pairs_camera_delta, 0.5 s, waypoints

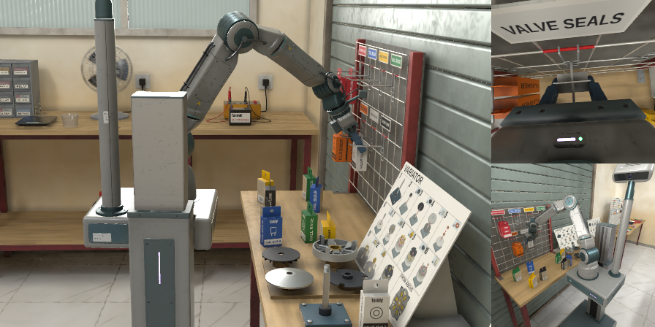R 358 -54 2018, 50 83 25, 6 25 -97, 53. Base. Camera 674, 1 -97 -24

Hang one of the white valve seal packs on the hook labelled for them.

position x=+0 y=+0 z=+0 rotation rx=-0.6 ry=+0.5 rz=+0.3 grip=+33 | base forward=-1 left=+0 turn_left=+0.0
